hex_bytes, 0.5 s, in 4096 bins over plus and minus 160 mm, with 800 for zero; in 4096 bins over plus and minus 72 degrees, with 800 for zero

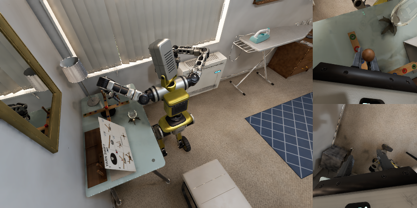R 123 996 1352, 0 100 0, 89 0 -45, 64. L -442 1054 968, 49 87 -11, -20 -1 -98, 15. Base. Camera 1947, -5 76 64, 100 7 0

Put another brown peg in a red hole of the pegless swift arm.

8008008008008008006BB82F7088748178027D7FFF800800800
